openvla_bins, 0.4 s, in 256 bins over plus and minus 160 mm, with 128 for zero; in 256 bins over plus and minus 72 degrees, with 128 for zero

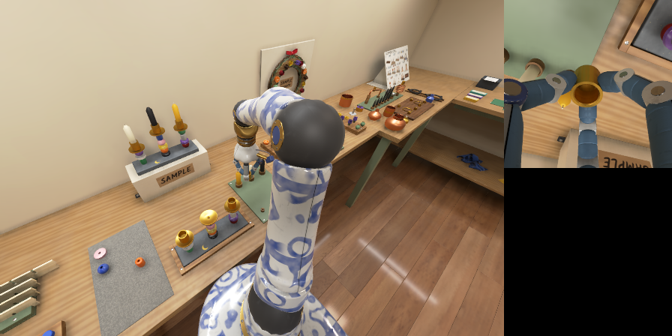R -18 22 737, 0 71 70, -88 33 -34, 21, tips 0 -20 145, 15 9 145, -16 9 146. Base. Camera 683, 0 -72 -69

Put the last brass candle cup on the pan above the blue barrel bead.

85 151 68 128 108 108 34 128 128 128 128 128 128 129 129 127 128 128 128
